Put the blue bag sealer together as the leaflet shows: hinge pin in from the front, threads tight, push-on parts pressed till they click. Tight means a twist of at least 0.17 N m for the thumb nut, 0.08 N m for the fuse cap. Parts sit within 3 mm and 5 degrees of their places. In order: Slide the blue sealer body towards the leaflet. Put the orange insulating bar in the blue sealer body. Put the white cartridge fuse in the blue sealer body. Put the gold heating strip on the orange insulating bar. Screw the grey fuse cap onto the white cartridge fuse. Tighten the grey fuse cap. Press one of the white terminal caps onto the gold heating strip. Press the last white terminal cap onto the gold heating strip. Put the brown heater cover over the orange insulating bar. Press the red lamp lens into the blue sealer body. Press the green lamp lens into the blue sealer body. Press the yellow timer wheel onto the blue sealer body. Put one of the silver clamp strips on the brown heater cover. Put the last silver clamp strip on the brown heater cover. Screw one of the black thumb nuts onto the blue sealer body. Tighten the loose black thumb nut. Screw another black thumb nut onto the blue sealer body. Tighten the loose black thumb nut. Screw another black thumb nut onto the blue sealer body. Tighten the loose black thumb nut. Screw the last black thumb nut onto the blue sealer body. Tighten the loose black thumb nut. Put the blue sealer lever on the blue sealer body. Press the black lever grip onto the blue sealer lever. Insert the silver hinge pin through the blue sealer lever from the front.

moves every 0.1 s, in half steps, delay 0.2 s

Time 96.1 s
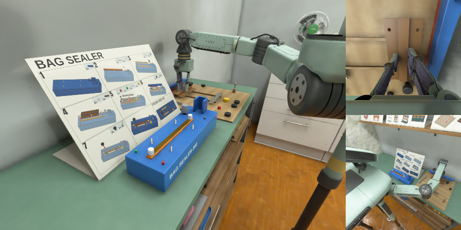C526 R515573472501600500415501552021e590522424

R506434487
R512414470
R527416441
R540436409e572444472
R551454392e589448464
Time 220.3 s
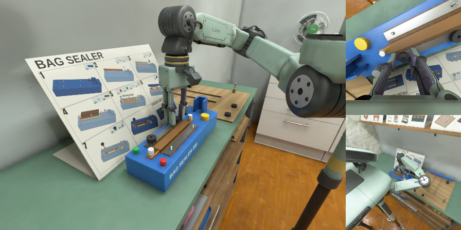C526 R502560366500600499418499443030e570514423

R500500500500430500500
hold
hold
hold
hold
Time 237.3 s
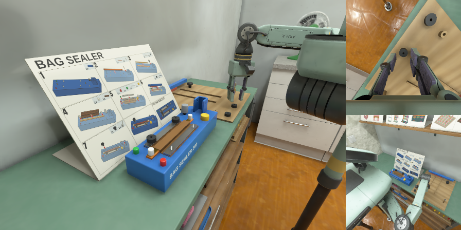C526 R567567425500600500400500491034e650514388

hold
R500504500500492500500
R499510502500484500500
R499522502500480500500
R499530502500480500500
R498530499500486500500
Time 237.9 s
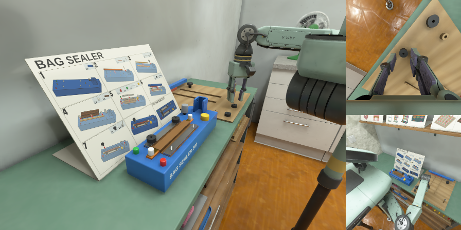C526 R567569425500600500402500482034e650516388

R500522500
R500514500
hold
hold
R501498498500500500466
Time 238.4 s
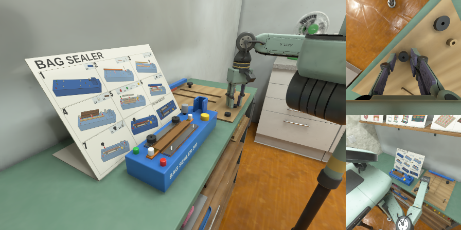C526 R567575425500600500403500476034e650519389

hold
R500500500
hold
hold
hold
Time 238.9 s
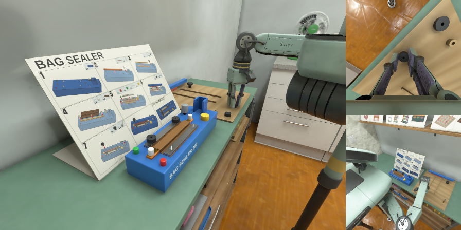C526 R567574425500600500403500476023e650519389

hold
hold
hold
hold
R500486500
R500468500
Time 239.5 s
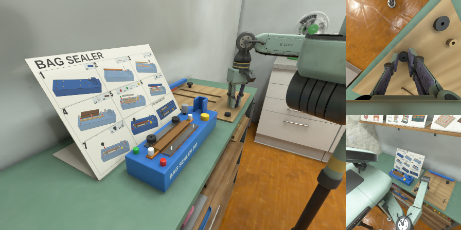C526 R567574425500600500403500476022e650519389

R500442500
R499420498
R490406485501490498500
R478410467499478498500
R460432441498460499500
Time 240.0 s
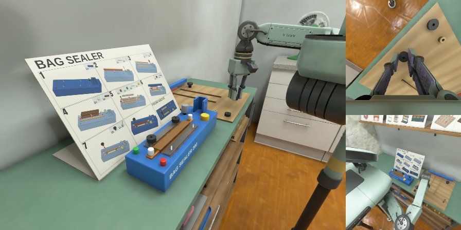C526 R567560424500600500403500476022e649511388

R443452416498444499500e472476525
R430474400500434500500e463484537
R427486397498430499500e451488549
R427492397498430501500e436492557
R425494398498430501500e422490563
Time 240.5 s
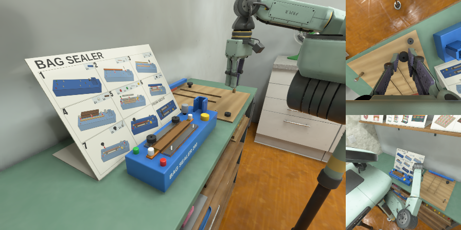C526 R554546405500600501423501436022e640505396

R422498399498430501500e405484565
R419500396498428499500e386476566
R418500398498430499500e373474560
R420502399498430501500e362476549
R420502401498430501500e352476538
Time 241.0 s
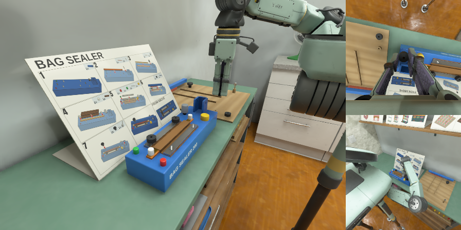C526 R534545378501600501476501403022e613499412

R420502399498430501500e344478523
R422500401498432501500e343484510
R422500401498432501500e324516507
R421500403498432501500e305554500
R423506404498434501500e317552478
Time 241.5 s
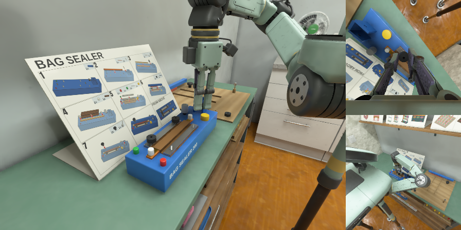C526 R513545353500600500537500407022e571495417

R440524423500448500500
R462540450499466502500
R480546474499482502500
R493540494499494502500
R500524500
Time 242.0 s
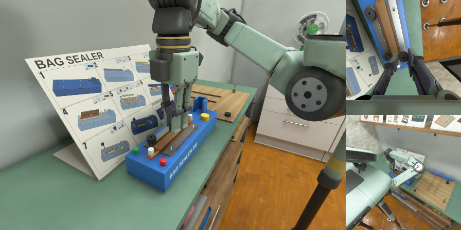C526 R498551333501600500575499434022e540504412

hold
hold
hold
hold
R500508500
R500516500499500498500
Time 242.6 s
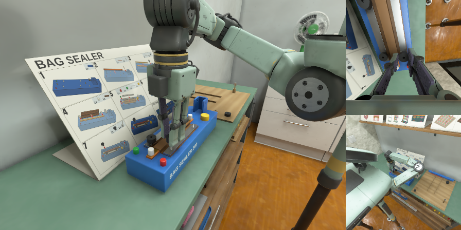C526 R498555333500600500576500434022e540505412

R500518500
R498514499
R500508500
R500504500
hold
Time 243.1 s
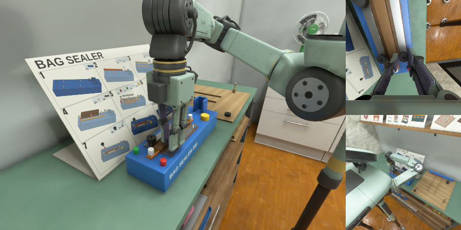C526 R498558333501600499576499435022e540507413

hold
R500506500
R500510500500508500500
R500508500500548500500
R499504502500594500500e522456496
R500504500500618500500e521456493
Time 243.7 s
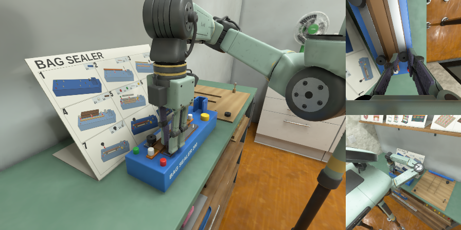C526 R498559333501600499566499425022e540506413

R500504500500622500500e513476497
R500504500500620500500e502500501
R500504500500622500500e499504502
R500504500500622500500e498504499
R500504500500622500500e496504499
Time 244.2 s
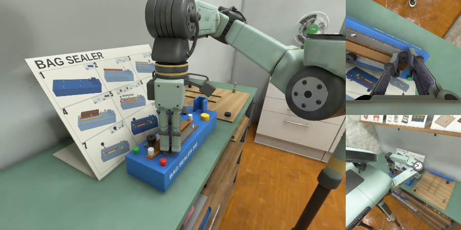C526 R498559333499600499465499406022e543501412

R500504500500622500500e501496498
R500504500500622500500e498500499
R498504499500624500500e497496497
R498504499500622500500e496500499
R498504499500622500500e495500496
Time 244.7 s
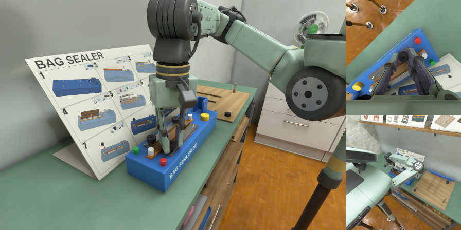C526 R498559332499600500401499488022e543500412

R498504499500622500500e496500499
R498504499500624500500e492508500
R498504499500620500500e496504501
R498504501500620500500e498500499
R498506501500622500500e498504501
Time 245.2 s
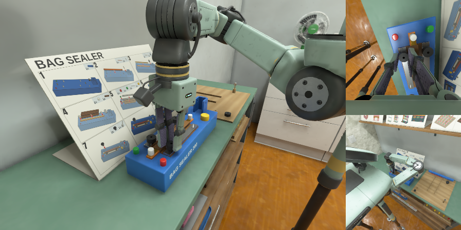C526 R498559332499600501444499583022e542500411

R498506501500620500500e499502502
R498506501500622500500e496508501
R498506501500624500500e504496501
R498506501499622502500e503500503
R498506501499620502500e506496502
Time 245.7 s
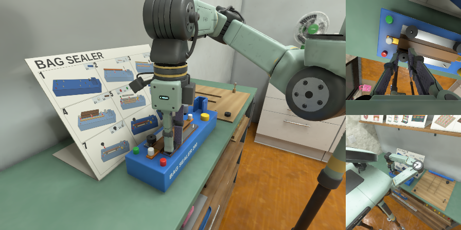C526 R498560332501600501549499587022e541500411

R499506502500624500500e503504503
R499506502500622500500e509488498
R499506502500614500500
R499506502500574500500
R499506502500530500510
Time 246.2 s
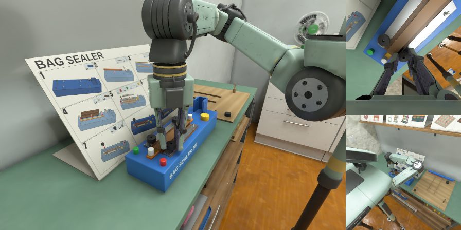C526 R498560333501600500600499500022e543496410

R499506502500506500509
hold
R500500500
R500498500500492500500
R500500500500452500500
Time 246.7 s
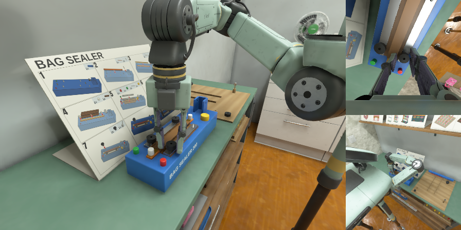C526 R498560333501600500599499486031e544494410

R501500498500408500500e478550513
R501500498500384500500
R500500500500382500500
R500500500500382500500
R501500498500378500500e474556503
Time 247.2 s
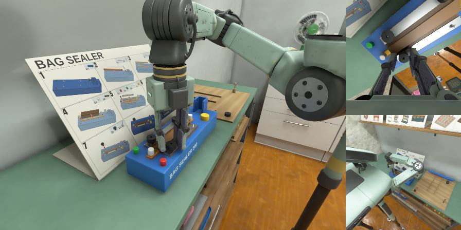C526 R498560333501600500581499559031e540505412

R501500498500380500500e483538501
R501500498500380500500e492516500
R502500501502380501500e502490499
R502500501500378500500e502498501
R502500501500382500500e504498501
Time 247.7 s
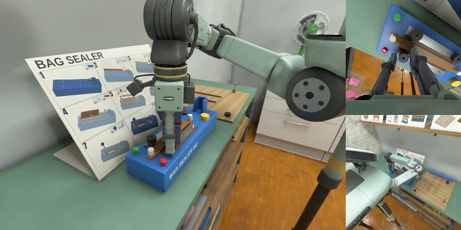C526 R498560332500600501484499599031e537512412

R500500500500382500500e499508502
R500500500500380500500e504496501
R500500500500380500500e501506502
R501498502500382500500e505500504
R499500502500380500500e501508502
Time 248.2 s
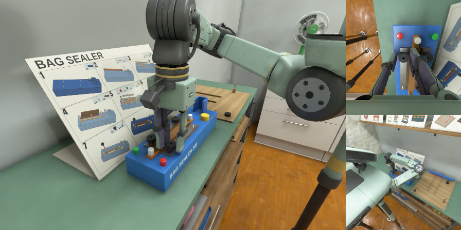C526 R498560332499600500405499532031e537513413

R499500502500380500500e504500501
R500500500500380500500e499510502
R499498502500380500500e502500501
R499500502500380500500e499508502
R499500502500378500500e502498501
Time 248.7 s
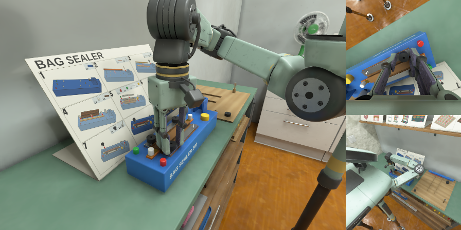C526 R498560333499600499427499432031e538514413

R498500499500378500500e498506501
R498500499500380500500e501492498
R498500499500390500485e499502502
R500498500500430500500
R500500500500470500500
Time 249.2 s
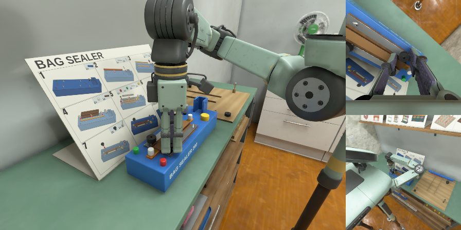C526 R498560333500600499525499403031e538514413

hold
hold
hold
R499500502502510501493
R499500502500550500504
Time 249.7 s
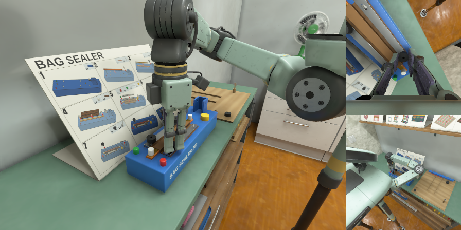C526 R498560333501600499538499408022e537515413

R499500502500594500500
R499500502502618501500
R500500500502620501500
R500500500500622500500
R500500500500624500500e514464494
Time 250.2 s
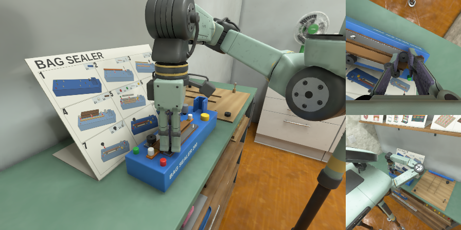C526 R498560333500600499464499407022e541506413

R500502500500622500500e509478496
R500502500500622500500e501494498
R500502500500618500500e497500497
R498502499500620500500e495500496
R498502499500620500500e494506500
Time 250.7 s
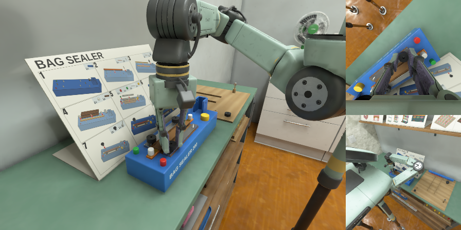C526 R498560332499600500400499491022e543500412

R498502499500622500500e494502498
R498502499500620500500e496500499
R498502499500622500500e494504498
R498502501500622500500e499498498
R498502501500620500500e496504499
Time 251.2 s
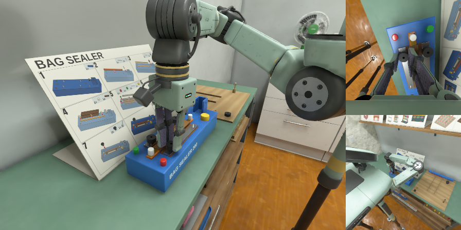C526 R498560332499600501446499584022e542501411

R498502501500620500500e498498499
R498502501500618500500e496502499
R498502501500620500500e504492499
R498502501500622500500e504498501
R498502501500622500500e503500503
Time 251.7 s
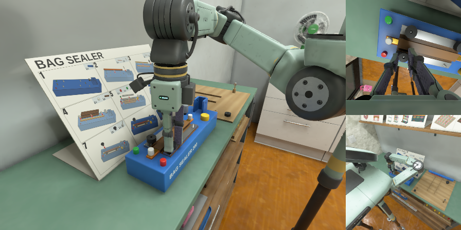C526 R498560332501600501549499587022e541500411

R498502501500612500500e501502502
R498502501500570500500
hold
hold
hold
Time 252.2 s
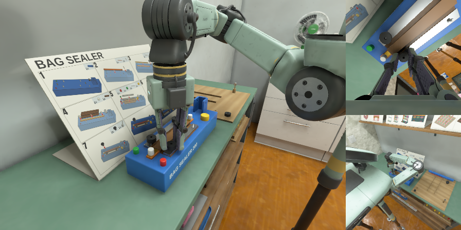C526 R498560333501600500596499529022e542499411

R498502501500548500500e509482496
R499502502500590500500
R499502502502570501500
R498502501502528501510
R498502501500504500509
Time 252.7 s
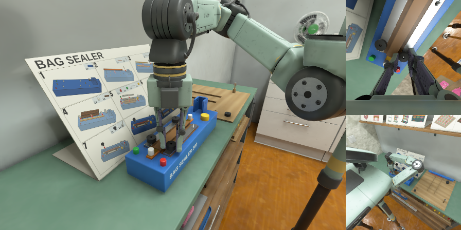C526 R498560333501600500599499488022e545494410

hold
hold
R502500501500492500500
R500500500500452500500
R500500500500408500500e478548513
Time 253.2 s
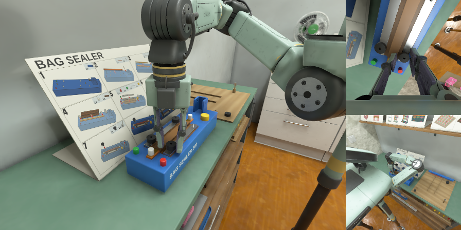C526 R498560333501600499599499488031e545494410

R501500498500386500500
R501500498500380500500
R501500498502380501500e472554505
R501500498501380502500
R501502498500382500500e485534502
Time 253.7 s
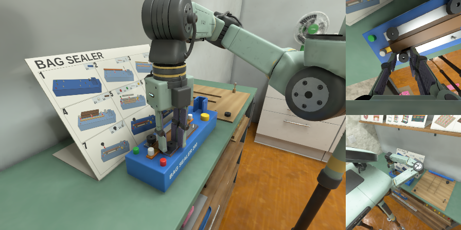C526 R498560333501600501565499576031e539507412

R502500501500380500500e494518500
R502500501500380500500e500504500
R502500501500378500500e502502501
R500500500500378500500e501498498
R500500500500382500500e501504502
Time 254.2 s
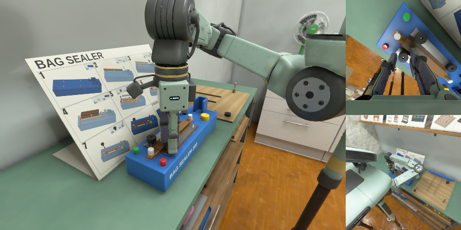C526 R498560332500600501463499593031e537512413

R500500500500378500500e501504502
R502500501500380500500e502502501
R501500502500378500500e505502504
R499500502500382500500e503504503
R499500502500380500500e501506502
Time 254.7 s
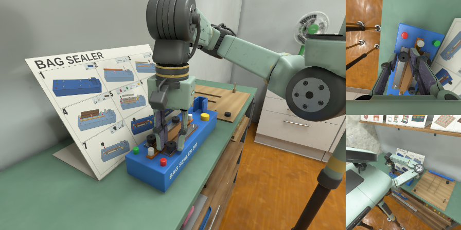C526 R498560333499600500401499511031e538513413

R500500500500378500500e500502500
R500500500500380500500e501502502
R499500502500378500500e500504500
R498500501500378500500e498504499
R498500499500382500500e499502502
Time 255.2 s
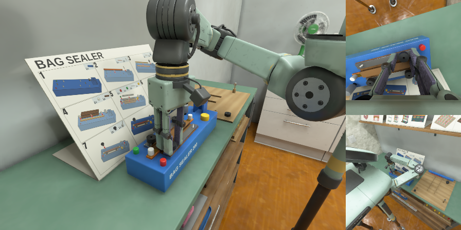C526 R498560333500600499445499417031e538514413

R500500500500382500500e502494501
R500500500500388500485e500498500
R500500500500428500500
R500500500500470500500
hold
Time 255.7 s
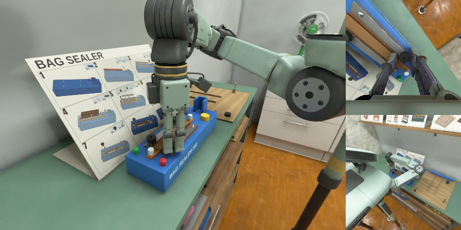C526 R498560333501600499536499407025e537515413

R499500502
hold
R499500502500510500493
R499500502500550500500
R499500502502594501500
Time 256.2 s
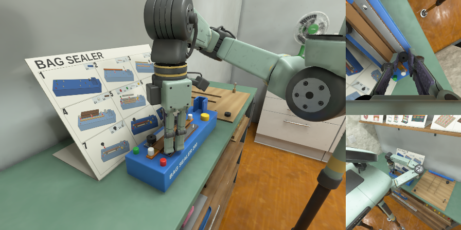C526 R498560333501600499536498407022e537515413

R499500502502618501504
R499500502500620500500e527438493
R499500502500624500500
R499500502500622500500e512472495
R500500500502622501500e500496500
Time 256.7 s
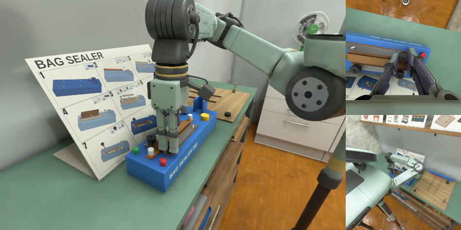C526 R498560333500600499444499417022e543501412

R500500500502622501500e497496497
R500500500500620500500e497500497
R498500499500620500500e499492498
R498500499500622500500e496500499
R498500499500622500500e497496497
